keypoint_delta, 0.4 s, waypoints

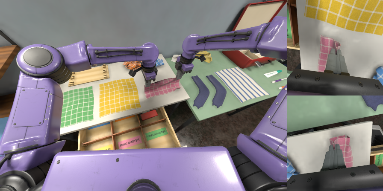R 224 457 424, 0 100 0, 29 0 -96, 3. L 24 457 363, 0 100 -1, -28 1 96, 3. Base. Camera 650, 0 85 53, 100 0 0

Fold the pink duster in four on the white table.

R489535535502499497499500506 L490535535500499497498499505 B500500500
